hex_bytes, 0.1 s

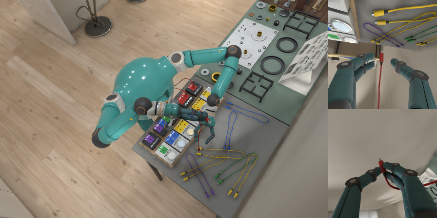R 35 850 423, 98 11 -19, -5 95 31, 3, tips 0 -10 145, 12 10 147, -12 9 146. L 38 1343 514, -32 55 -77, 93 0 -38, 36, tips 0 27 145, 12 -26 146, -12 -26 146. Base. Camera 1475, -12 87 48, 99 13 0

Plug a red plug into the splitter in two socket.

800800800800800800FFF800800800800800800800800800800800800800800800B6C800800800800800800800800800800800800
